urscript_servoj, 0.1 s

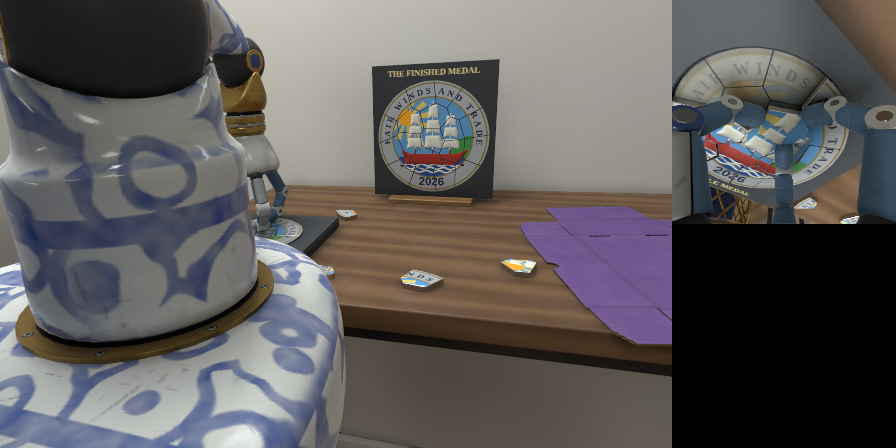R joints -55 47 -46 112 49 43 60, 467 140 20, 0 -1 -100, 16 -99 1, 36, tips 0 -26 132, 22 13 132, -22 13 132. Torso joints 539. Base. Camera -176 -211 246, 90 31 -30, 31 -95 -5
servoj([-0.9611, 0.8226, -0.8026, 1.9495, 0.8611, 0.7555, 1.0535])
rq_move(190)
set_thumb([0.000, -0.026, 0.132])
set_index([0.022, 0.013, 0.132])
set_middle([-0.022, 0.013, 0.132])
set_torso([0.539])
set_base([0.000, 0.000, 0.0000])

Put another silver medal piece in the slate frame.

servoj([-0.9617, 0.8217, -0.8035, 1.9501, 0.8602, 0.7562, 1.0535])
rq_move(186)
set_thumb([0.000, -0.028, 0.132])
set_index([0.023, 0.014, 0.132])
set_middle([-0.023, 0.014, 0.132])
set_base([0.000, 0.000, 0.0004])
